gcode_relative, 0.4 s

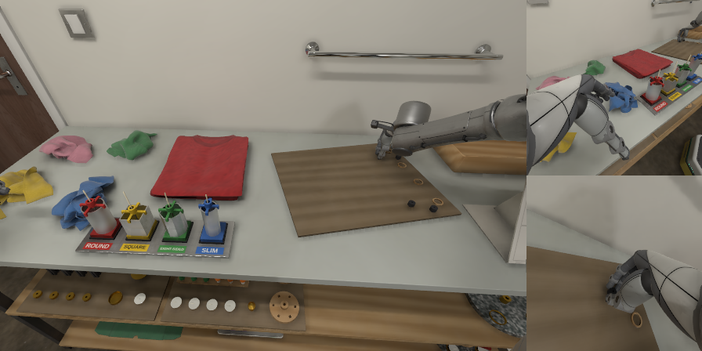R 733 -620 27, 5 2 -100, 80 -59 3, 9, tips 16 37 134, 26 62 135, 7 63 135, -11 44 66. L 640 490 147, -26 -42 -87, -85 53 0, 104, tips 9 10 133, 25 -112 135, 7 -113 135, -11 -113 131. Base. Head -15 40. Camera 138 -22 536, 74 -20 -64, -26 -97 0

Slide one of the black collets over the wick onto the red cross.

T1 G91 G1 X0.0 Y0.0 Z0.0 A0.0 B0.0 C0.0 S0.0
T1 M100 (ring) 0.0 1.1 -4.6
